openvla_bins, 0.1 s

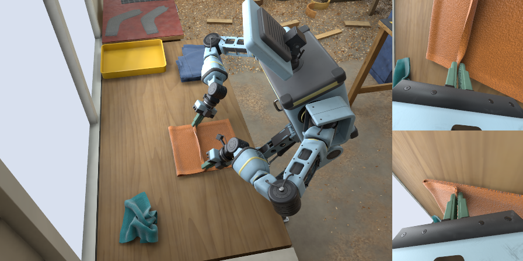R -7 -31 1588, -53 77 35, 78 27 57, 4. L 41 163 1418, -63 45 63, 77 28 57, 6. Base. Camera 1198, 0 -66 -75

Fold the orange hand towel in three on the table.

129 127 128 128 128 128 3 128 128 128 128 127 129 17 128 128 128
